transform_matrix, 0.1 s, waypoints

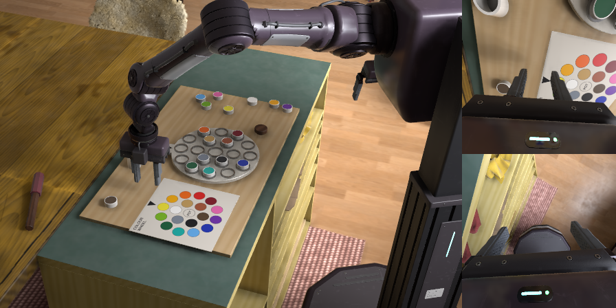R 376 -24 87, 27 1 -96, 1 -100 -1, 110. L 129 666 65, 0 -1 -100, -41 -91 0, 42. Base. Camera -1139 719 1100, 78 -16 -61, -19 -98 2
right matrix: 0.962 0.007 0.273 0.376 0.004 -1.000 0.012 -0.024 0.273 -0.010 -0.962 0.087; gripper: 0.110
left matrix: 0.910 -0.414 0.003 0.129 -0.414 -0.910 -0.006 0.666 0.005 0.004 -1.000 0.065; gripper: 0.042
base: 0.000 0.000 0.000

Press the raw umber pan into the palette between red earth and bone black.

right matrix: 0.966 0.007 0.259 0.375 0.005 -1.000 0.007 -0.024 0.259 -0.006 -0.966 0.087
left matrix: 0.917 -0.398 0.000 0.113 -0.398 -0.917 0.003 0.748 -0.001 -0.003 -1.000 0.053
